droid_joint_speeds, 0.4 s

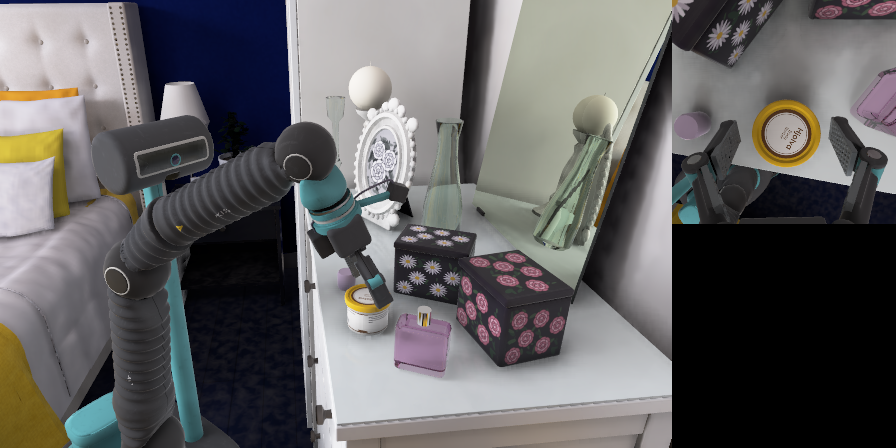R joints -18 1 59 15 100 145, 456 191 1033, 22 34 -91, 84 -53 1, 84. Torso joints 147. Camera 829 -346 1417, -58 71 -40, 78 63 -1

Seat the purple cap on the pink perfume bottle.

[-0.27, -0.39, 0.39, 0.04, -0.35, 0.28, 0.54, 0.000]
